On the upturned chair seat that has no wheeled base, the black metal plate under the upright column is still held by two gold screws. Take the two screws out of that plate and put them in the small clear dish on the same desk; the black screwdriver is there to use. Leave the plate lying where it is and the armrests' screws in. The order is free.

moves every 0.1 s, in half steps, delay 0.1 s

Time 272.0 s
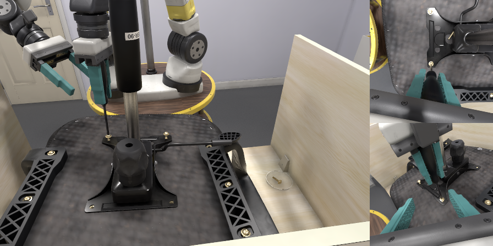C534 R433571399573557463455500411074e398481494 L448575387495600493488493401027e484483469

L501490503498522499500
L503492503497546497500
L503496503496574494500
L502498501496596494500
L502498501494604494500
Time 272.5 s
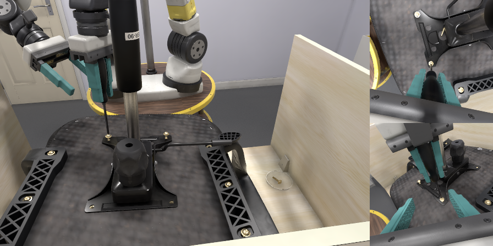C534 R433571399573557463455500411074e398481494 L448574387495600493455492411027e486483469

L501498503494606494500
L501498503494606494500
L501498503496606492500
L501498503494606492500e505502491
L499498502494608494500
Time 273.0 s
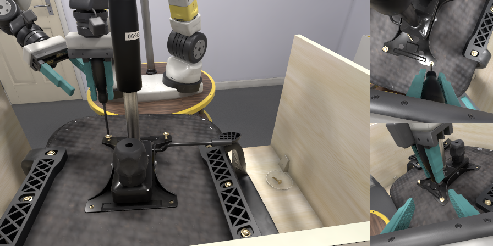C534 R433571399573557463455500411074e398481494 L448574387495600493401494489027e491483467

L499496504494608494500
L501498503494606492500
L501498504494606492500
L501498504496608494500
L501498504496608494500
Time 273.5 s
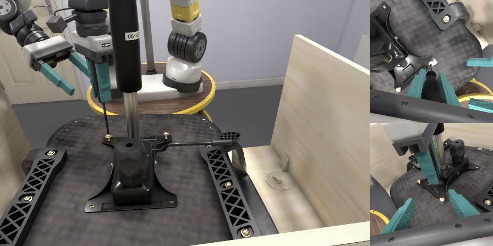C534 R433572399573557463455500411074e398481494 L447574387495600493438503578027e494484465

L501498504494602494500
L501498504494584494500
L501498504497562497500
L503500503499534497500
L504502501
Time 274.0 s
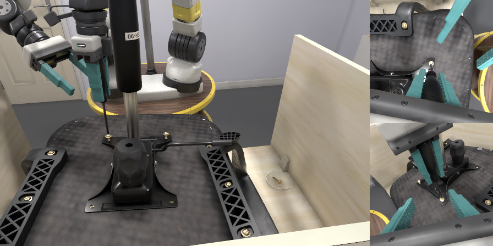C534 R433571399573557463455500411074e398481494 L447574387495600493517508598027e497484463

L501506503500502500500
L501508503500496500500
L502506501499476502500
L502502501503452503500
L502502501504424506500
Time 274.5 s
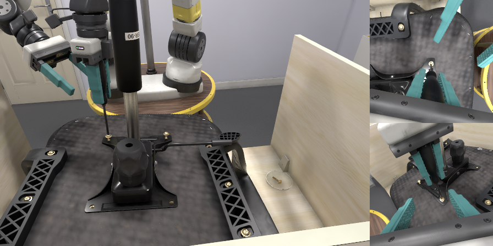C534 R433571399573557463455500411074e398481494 L447575387495600493515508598027e497484463

L502502501504404506500
L502502501504394506500
L503502499504392506500e478500507
L504502499504390506500e478498507
L504502501504390506500e483500507
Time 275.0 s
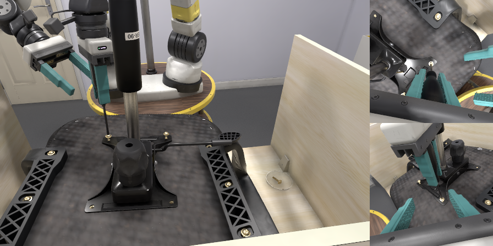C534 R433571399573557463455500411074e398481494 L447575387495600494435502576027e493484465

L504502501504390508500e483500507
L504502501504392508500
L504502501504392506500
L504502501506392506500
L504502501504390506500
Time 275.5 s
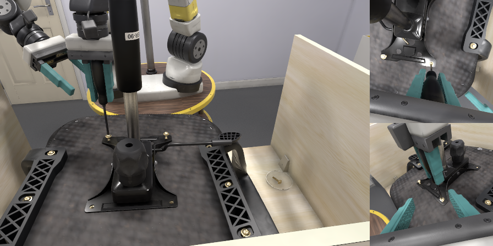C534 R433571399573557463455500411074e398481494 L447575386495600493401494486027e489483467

L503502503504390506500
L503502503504392506500
L503502503504396508500
L501502504502414505500
L501502504503436503500
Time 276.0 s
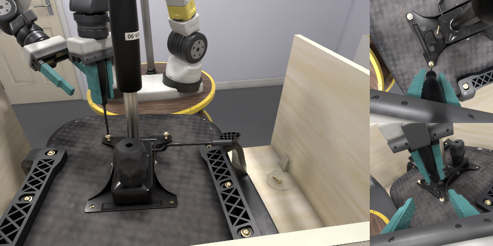C534 R433572399573557463455500411074e398481494 L448575387495600493458492409027e486483469

L501502503501464503500
L501502503
hold
hold
L501496503
L501492503500502500500
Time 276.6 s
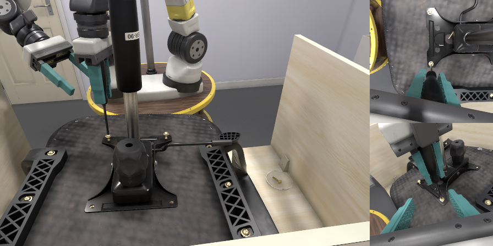C534 R433571399573557463455500411074e398481494 L448575387495600493487493401027e484483470

L501490503498522499500
L501492503497548497500
L503496503496574494500
L502498501496594494500
L502498501496604494500
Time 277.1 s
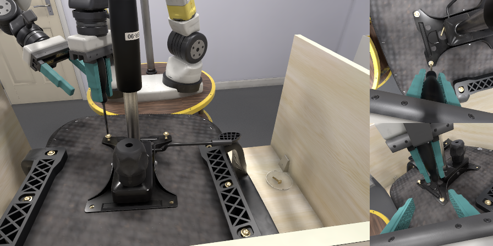C534 R433572399573557463455500411074e398481494 L448574387495600493455492411027e486483469

L502498501494606494500
L501498503494606494500
L501496504494606492500
L501496503494608492500e505502491
L499498502494608494500
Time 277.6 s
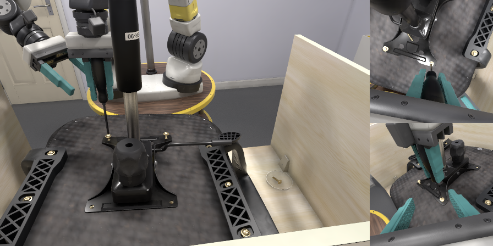C534 R433572399573557463455500411074e398481494 L448574387495600493401494489027e491483467

L499500502496606494500
L501498504494606492500
L501498504494608492500
L501498504494608494500
L503498503494606494500
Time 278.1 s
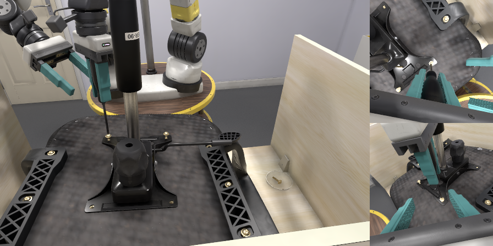C534 R433571399573557463455500411074e398481494 L447574387495600493447503585027e494484465

L501498504494602494500
L501498504496586494500
L501498504498562495500
L501500503499534497500
L501502503
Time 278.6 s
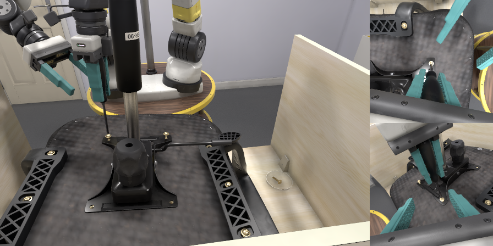C534 R433572399573557463455500411074e398481494 L447574387495600493518508598027e497484464

L501506503
L501508503500496500500
L502506501501476503500
L502502501502452505500
L502502501502424505500
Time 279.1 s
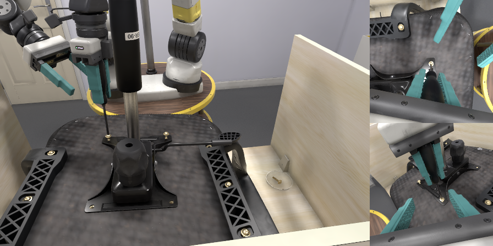C534 R433571399573557463455500411074e398481494 L447575387495600493516507599027e497484463

L502502501504404506500
L502502501504394506500
L502502501504390506500e478498507
L504502499504390506500e478498507
L504502499506392508500e481500506
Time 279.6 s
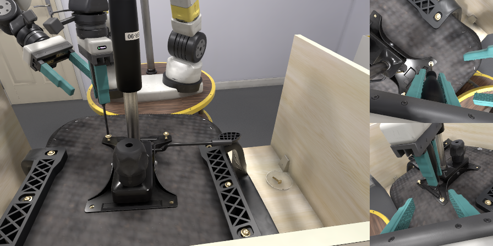C534 R433572399573557463455500411074e398481494 L447575387495600493435502576027e493484465

L504502501506390508500e483500505
L504502501504390506500
L503502503504392506500
L503502503504392506500
L503502503504390506500
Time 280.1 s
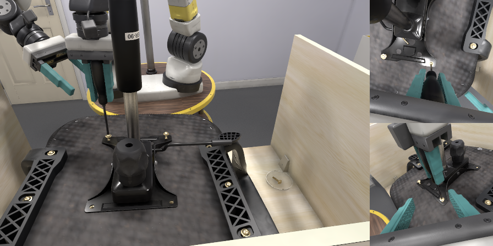C534 R433571399573557463455500411074e398481494 L448575386495600493401494486027e489483467

L503502503506390506500
L503502503506392508500
L501502504504396506500
L501502504502414505500
L501502503502436505500
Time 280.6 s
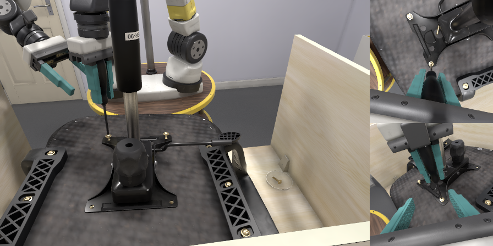C534 R433571399573557463455500411074e398481494 L448575387495600493459492409027e485483469

L501502503501464503500
hold
hold
L501502503499498502500
hold
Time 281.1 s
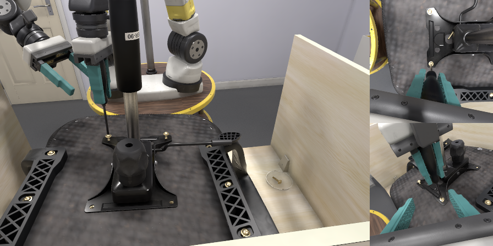C534 R433571399573557463455500411074e398481494 L448575387496600493487493401027e484483470

hold
L501496503
L501492503500504500500
L501490503498524499500
L501492503497546497500
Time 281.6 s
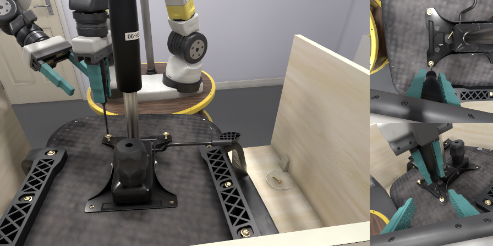C534 R433572399573557463455500411074e398481494 L448575387495600493484493402027e484483470

L504496501496574494500
L502498501496596494500
L502498501496604494500
L501498503496606494500
L501498503494606494500
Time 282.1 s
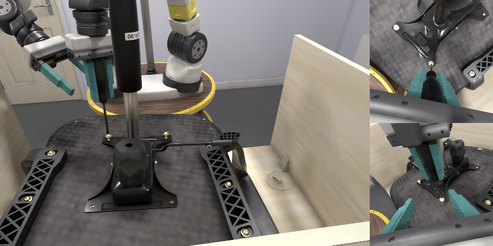C534 R433572399573557463455500411074e398481494 L448574386495600493418492443027e488483468

L501498503494606494500e506502494
L501496503494606492500
L499498502494606492500
L501498503494608494500
L501498504494608494500
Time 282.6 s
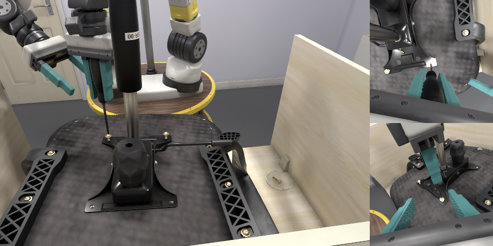C534 R433572399573557463455500411074e398481494 L447574386495600493408498539027e491483466

L501498504494606494500
L501498504494606492500
L503498503494606492500
L501498504496604494500
L501498504496586494500
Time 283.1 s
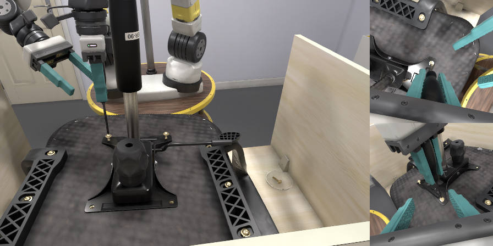C534 R433572399573557463455500411074e398481494 L447574387495600493483506598027e495484465

L501498503497562497500
L501500503499534497500
L503502503
L501506504
L501508503499496502500
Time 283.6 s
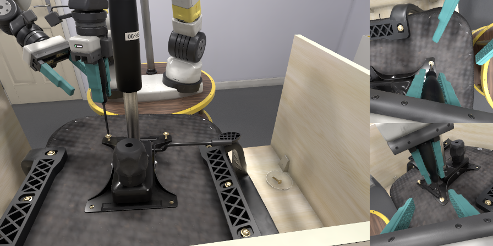C534 R433572399573557463455500411074e398481494 L447575387495600494523507597027e497484463

L502506501499476502500
L502502501501452503500
L502502501505424504500
L503502499504404506500
L502502501504394506500
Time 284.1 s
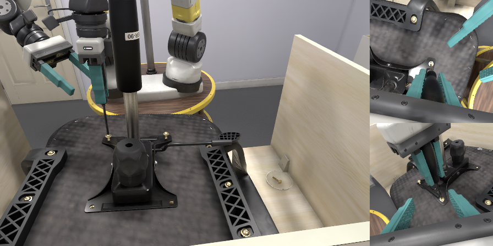C534 R433572399573557463455500411074e398481494 L447575387495600494480505598027e495484464

L504502499504390508500
L504502499506390508500e480498508
L504502499506392508500
L502502501504392506500
L504502501504390506500
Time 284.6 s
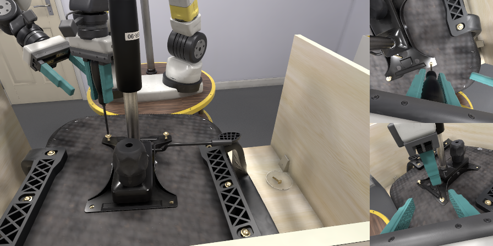C534 R433571399573557463455500411074e398481494 L447575386494600494407497536027e491483466

L504502501504390506500
L504502501504390506500
L503502503504392506500
L503502503504392508500
L503502503504392508500
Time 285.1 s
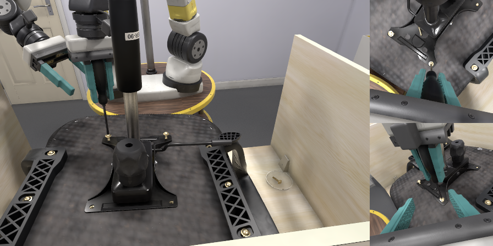C534 R433572399573557463455500411074e398481494 L448575387495600493420492440027e488483468

L501502503506394506500
L501502503504412506500
L501502504502436505500
L501502503501464503500
hold
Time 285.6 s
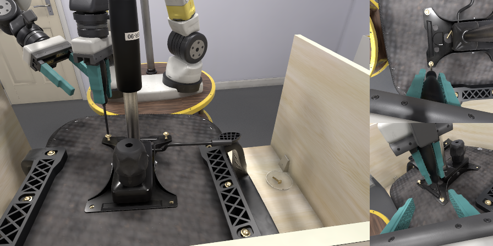C534 R433571399573557463455500411074e398481494 L448575387495600493485493401027e484483470

L501502503
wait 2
L501496503
L501492503500502500500
L501490503498522499500
L503492503496548499500
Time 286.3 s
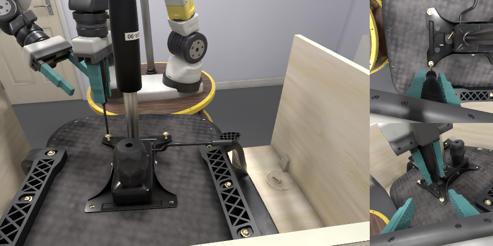C534 R433572399573557463455500411074e398481494 L448575387495600494487493401027e484483470

L503496503495574496500e506500496
L502498501496596494500
L502498501494604492500
L502498501494606494500
L501498503494606494500
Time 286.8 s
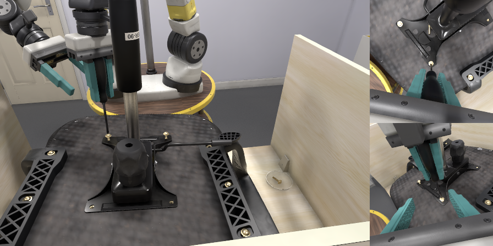C534 R433572399573557463455500411074e398481494 L448574387495600493424492435027e487483469

L501498503494606492500
L501498503494606492500
L499498502496606494500
L501496503496608494500
L501498504494608494500
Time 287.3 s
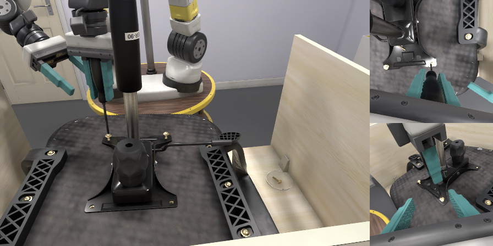C534 R433572399573557463455500411074e398481494 L447574386495600493404497529027e491483466

L501498504494606494500
L501498504494606494500
L501498503494608492500
L501498504494604492500
L501498504496584494500
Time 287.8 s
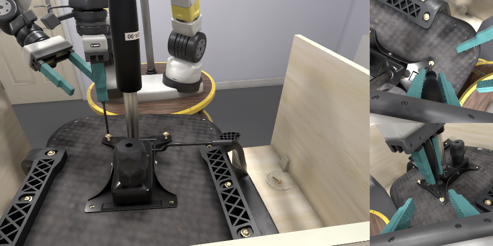C534 R433571399573557463455500411074e398481494 L447574387495600493474505597027e495484464

L502498505497562497500
L503500503498534499500
L501502503
L499506502
L501508503500496500500e490500499
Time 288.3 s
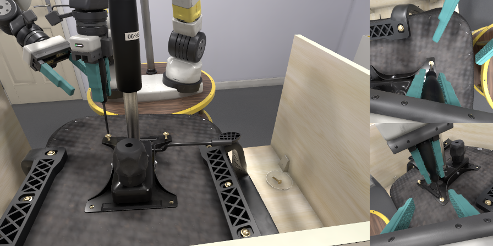C534 R433571399573557463455500411074e398481494 L447574387495600493522508597027e497484463

L502506501500478500500
L501502503501452503500
L502502501502424505500
L503502499504404508500
L503502499506394506500
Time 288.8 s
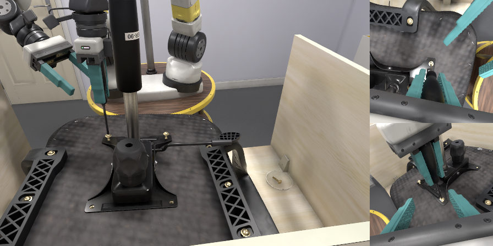C534 R433571399573557463455500411074e398481494 L447575387495600493489506599027e495484464

L504502499506390506500
L504502501504390506500
L504502501504390508500
L504502501504390506500
L504502501504392506500
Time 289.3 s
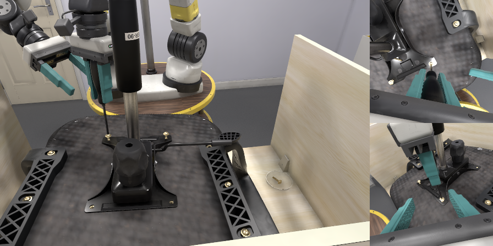C534 R433571399573557463455500411074e398481494 L447575387495600493410498545027e491483466

L504502501504392506500
L504502501504390508500
L504502501506390508500e478500509
L503502503504392506500
L501502504504392506500
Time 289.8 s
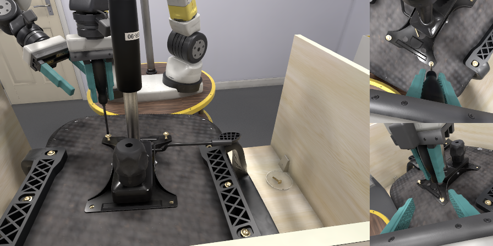C534 R433571399573557463455500411074e398481494 L448575386494600494415492448027e487483468

L501502503504396506500
L501502503504414506500
L501502503502436505500
L501502503501464504500
L501502503499486502500
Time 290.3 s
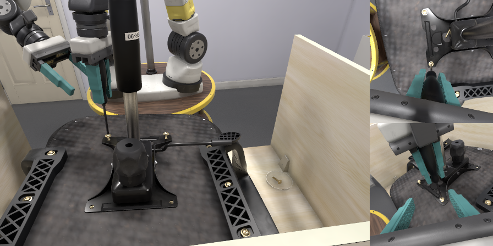C534 R433571399573557463455500411074e398481494 L448575387495600494482493402027e483483470

hold
L501502503
hold
L501496503
L501492503500504500500
L501490503498522499500
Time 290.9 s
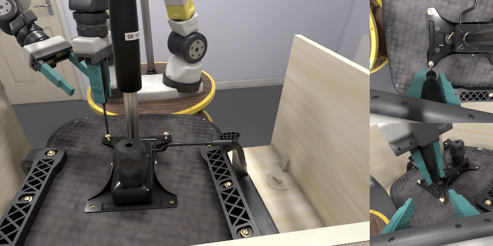C534 R433572399573557463455500411074e398481494 L448575387495600493487493401027e483483470

L503492503497546497500
L503496503495576496500
L502498501496596494500
L502498501496604492500
L502498501494606492500
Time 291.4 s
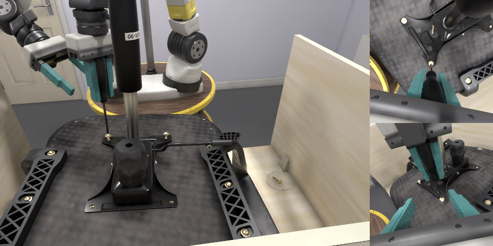C534 R433571399573557463455500411074e398481494 L448574387495600493431492428027e486483469

L502498501494606494500
L501498503496606494500
L499496502496606494500
L499496502494606494500
L501498504494608494500
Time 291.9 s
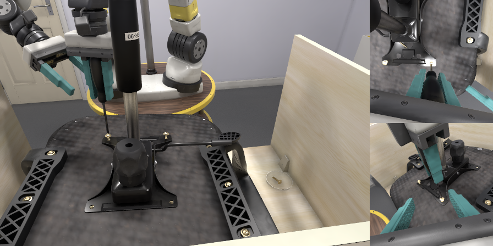C534 R433572399573557463455500411074e398481494 L447574386495600493402496519027e490483467

L501498504494608494500
L501498504494606492500e506502494
L501498504494606492500e504502495
L501500504494608494500
L503498503494604494500
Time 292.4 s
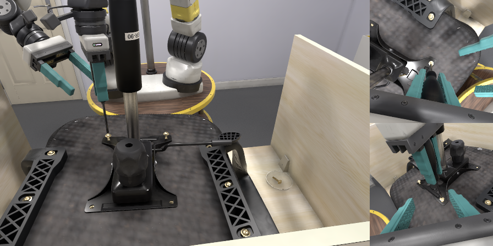C534 R433572399573557463455500411074e398481494 L447574387495600493464505593027e493483465

L503498503496584494500
L501498504498562495500
L501500504499534497500
L501502503
L501506503
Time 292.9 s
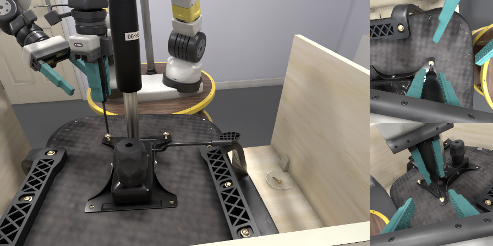C534 R433572399573557463455500411074e398481494 L447574387495600493522508597027e496484464

L501508503499496502500
L502506501499478502500
L502502501501454503500
L502502501505426504500
L502502501504406506500
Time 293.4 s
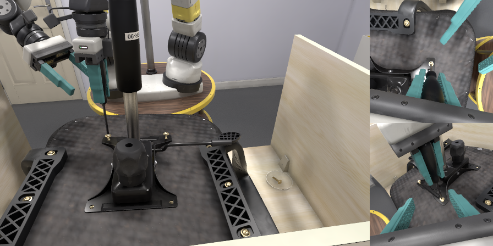C534 R433571399573557463455500411074e398481494 L447575387495600493499507600027e495484464

L504502501504398506500
L504502501504396506500
L504502499504396506500
L504502499504396506500
L504502501504396506500
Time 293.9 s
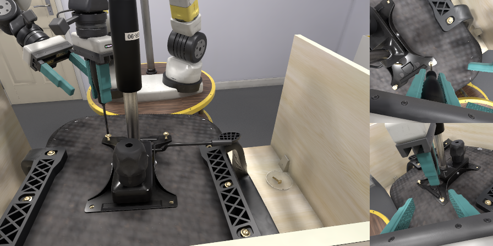C534 R433571399573557463455500411074e398481494 L447575387495600493418500558027e492483465

L504502501504396506500e478500507
L504502501504396506500
L504502501504396506500
L504502501504396508500
L503502503504398508500
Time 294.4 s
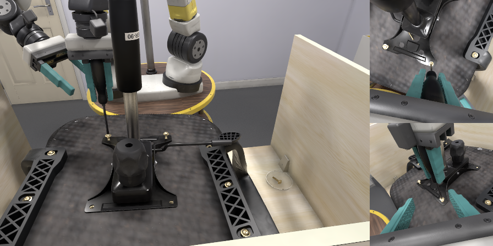C534 R433572399573557463455500411074e398481494 L447575386495600493406493466027e488483467

L503502503504398506500
L501502503504396506500
L501502503504396506500
L501502504504398508500
L501502504504398508500e475502510
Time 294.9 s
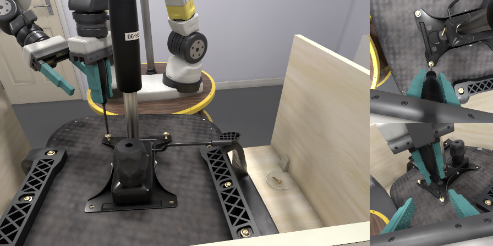C534 R433572399573557463455500411074e398481494 L448575387495600493483493402027e483483470

L501502504504400508500
L499502504504416506500
L499502502502436505500
L501502503501464503500
hold
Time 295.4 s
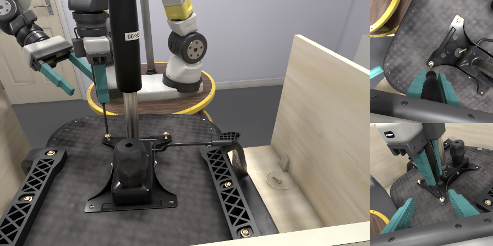C534 R433572399573557463455500411074e398481494 L447575387495600493546496411027e479483472

hold
R501498503500500500466 L501498503
L501496503
L501490503
L502486505
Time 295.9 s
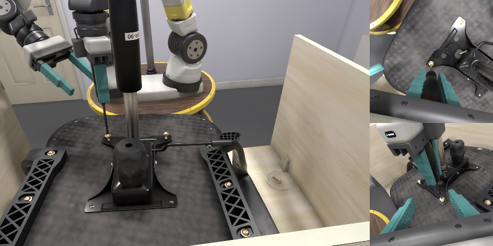C534 R433571399573557463455500411066e398481494 L447575387495600493548496412027e479483472

L502484505
L503480503
L503478503500506500500
L504476506499512502500
L507478511498520506500
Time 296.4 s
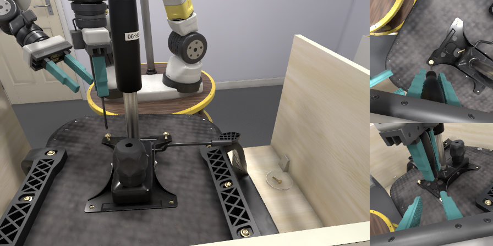C534 R433571399573557463455500411040e398481494 L448570387495600493545496411027e480483473

L509482516499526510500
L512484521498530512500
R503498503 L512484521497532514500
R508496507503496499500 L511484523497534514500
R514490514503488497500 L513484524497534514500
